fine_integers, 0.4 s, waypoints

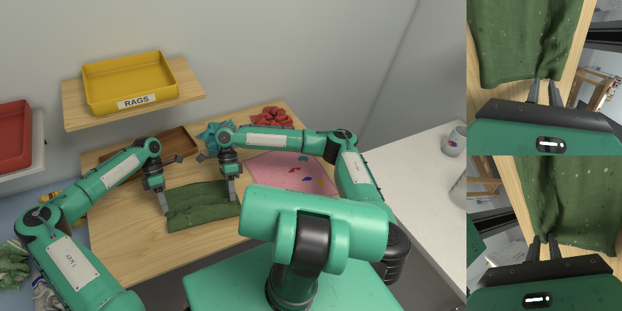R 486 -78 44, -61 14 -78, 77 -11 -62, 18. L 534 144 37, -63 0 -77, -77 8 63, 18. Base. Camera -68 157 921, 61 -27 -74, -39 -92 1
48568,-7750,4375,-19425,-16460,5319,1783,53423,14447,3722,17436,-18880,-6229,1822,0,0,0

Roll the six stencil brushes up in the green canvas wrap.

54677,-8929,6858,-21953,-18832,1980,1782,58476,13075,6704,19750,-21371,-2119,1822,4,1,-1
